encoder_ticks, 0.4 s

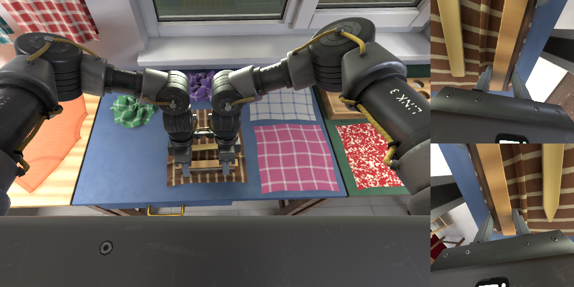R joints 80 0 -118 90 -63 6 87, 384 -33 814, -27 -2 -96, 96 5 -27, 42. L joints 77 12 -112 98 -68 0 88, 377 93 815, -27 -1 -96, -96 -4 27, 42. Torso joints 798. Base. Head 0 62. Camera 114 0 1474, 47 0 -88, 0 -100 0
2960,2049,706,3071,1332,2115,3036,42,2919,2182,775,3159,1275,2045,3047,42,798,0,0,2048,2047,2753

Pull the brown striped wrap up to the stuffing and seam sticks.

2939,2038,702,2984,1320,2224,2974,39,2903,2171,775,3076,1267,2149,2979,39,798,0,0,2048,2045,2753
